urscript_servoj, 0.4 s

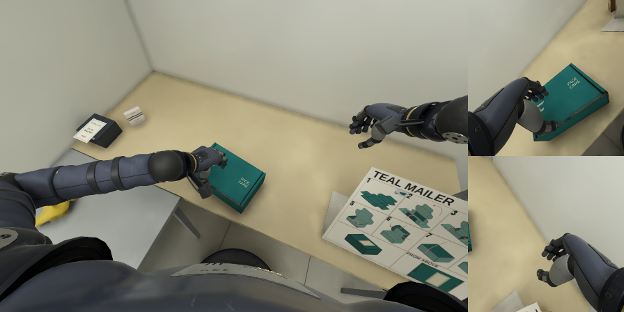R joints 113 78 -119 130 59 -53 51, 469 -280 313, 5 1 -100, 98 21 5, 29, tips 15 25 124, 21 69 125, 4 69 125, -13 70 122, -28 71 110. L joints 35 53 -70 131 21 -59 46, 399 108 152, 6 -4 -100, -83 55 -7, 57, tips 15 -10 124, 21 -83 125, 4 -83 125, -12 -83 122, -27 -85 109. Torso joints 823. Base. Head 7 58. Camera 119 9 720, 53 6 -85, 12 -99 0
servoj([1.9647, 1.3630, -2.0772, 2.2737, 1.0224, -0.9245, 0.8940]) # right
rq_move(177) # right
set_thumb([0.015, 0.025, 0.124]) # right
set_index([0.021, 0.069, 0.125]) # right
set_middle([0.004, 0.069, 0.125]) # right
set_ring([-0.013, 0.070, 0.122]) # right
set_little([-0.028, 0.071, 0.110]) # right
servoj([0.6054, 0.9188, -1.2229, 2.2779, 0.3661, -1.0326, 0.8073]) # left
rq_move(102) # left
set_thumb([0.015, -0.010, 0.124]) # left
set_index([0.021, -0.083, 0.125]) # left
set_middle([0.004, -0.083, 0.125]) # left
set_ring([-0.012, -0.083, 0.122]) # left
set_little([-0.027, -0.085, 0.109]) # left
set_torso([0.823])
set_base([0.000, 0.000, 0.0000])
set_head([0.1232, 1.0123])

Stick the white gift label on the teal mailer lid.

servoj([1.9639, 1.3590, -2.0772, 2.2726, 1.0215, -0.9253, 0.8968]) # right
set_index([0.021, 0.070, 0.125]) # right
set_little([-0.028, 0.072, 0.110]) # right
servoj([0.6053, 0.9205, -1.2226, 2.2766, 0.3675, -1.0293, 0.8066]) # left
rq_move(104) # left
set_index([0.021, -0.083, 0.126]) # left
set_base([0.003, 0.000, 0.0501])
